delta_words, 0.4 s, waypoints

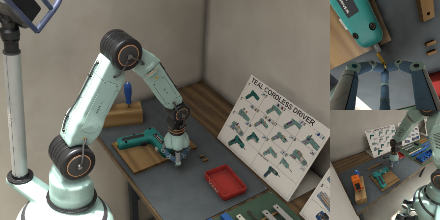R 43 1231 1331, 1 100 0, 91 0 -42, 4, tips 0 -10 132, 11 6 132, -7 4 131. Base. Camera 1263, 0 59 80, 100 0 0

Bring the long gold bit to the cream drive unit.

R left 1 down 1 away 2 close 4t500502499i495497497m503501498 B500500500
